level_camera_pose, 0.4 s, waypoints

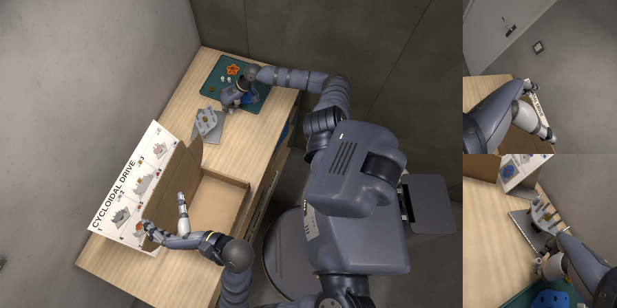R -131 1168 717, -5 100 -1, -97 -5 -25, 2, tips 15 36 124, 16 60 125, 7 44 66, -10 41 58, -21 40 53. L -254 750 180, -51 5 86, 82 -27 51, 96, tips 15 12 123, 21 -106 124, 4 -106 125, -13 -107 122, -28 -104 102. Base. Camera 1198, -10 91 40, 99 11 0
R467792429495600499403495475002t500500500i500500500m500500500r500500500l500500500 L436687295449505586582473551096t500500500i500500500m500500500r500500500l500500500 B500500500

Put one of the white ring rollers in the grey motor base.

R459772423495600499403495475000t501512496i502488496m500501497r499501499l500501499 L437687295
